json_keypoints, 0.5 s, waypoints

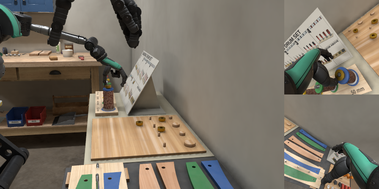R 416 -384 415, 0 0 -100, 100 0 0, 96, tips 15 -12 123, 21 106 124, 4 106 125, -13 107 122, -28 104 102. L 461 486 131, -1 0 -100, -100 -8 1, 65, tips 9 -6 124, 24 -86 125, 6 -86 125, -10 -40 66, -21 -39 59. Base. Camera 439 -808 445, 12 95 -27, 99 -12 1
{"right": {"points": [415.7, -383.8, 534.8, 357.7, -384.0, 414.7, 473.7, -383.9, 414.8], "thumb": [15.0, -12.0, 123.1], "index": [21.1, 105.6, 124.2], "middle": [4.0, 106.2, 125.3], "ring": [-12.5, 106.7, 121.6], "little": [-28.1, 104.4, 102.2]}, "left": {"points": [461.9, 485.5, 251.3, 418.5, 482.2, 131.6, 503.6, 489.4, 131.1], "thumb": [9.3, -5.5, 123.5], "index": [23.7, -86.2, 125.1], "middle": [5.7, -85.8, 124.7], "ring": [-9.6, -40.1, 65.9], "little": [-21.3, -39.1, 59.5]}, "base": [0.0, 0.0, 0.000]}

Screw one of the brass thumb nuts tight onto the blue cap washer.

{"right": {"points": [417.5, -384.1, 534.0, 359.3, -384.2, 414.1, 475.3, -384.2, 414.0], "thumb": [14.9, -11.9, 123.1]}, "left": {"points": [487.7, 474.8, 252.8, 449.5, 471.7, 132.9, 525.4, 478.0, 132.7], "thumb": [16.3, -12.2, 124.6], "index": [23.6, -86.4, 124.9], "middle": [5.7, -86.0, 124.8], "ring": [-9.6, -40.1, 66.1], "little": [-20.9, -39.1, 59.0]}, "base": [0.2, 0.1, -0.001]}
